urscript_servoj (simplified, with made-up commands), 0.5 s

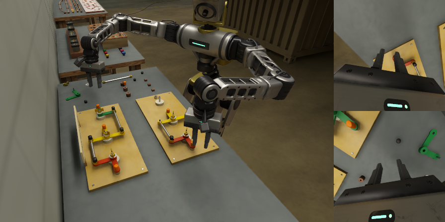R joints 107 58 -111 86 -80 77 -1, 508 -344 942, 11 6 -99, 45 -89 -1, 40. L joints 87 49 -76 78 -95 100 50, 521 319 966, 1 0 -100, 38 -92 0, 28. Torso joints 374. Base. Camera 1008 621 1496, -60 -56 -58, -68 74 -1
right: servoj([1.8729, 1.0079, -1.9356, 1.4944, -1.3926, 1.3521, -0.0157])
right: rq_move(161)
left: servoj([1.5190, 0.8558, -1.3285, 1.3543, -1.6519, 1.7538, 0.8792])
left: rq_move(190)
set_torso([0.374])
set_base([0.000, 0.000, 0.0000])

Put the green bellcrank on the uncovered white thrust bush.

right: servoj([1.6829, 0.7674, -1.9085, 0.7836, -1.3207, 1.4416, -0.7150])
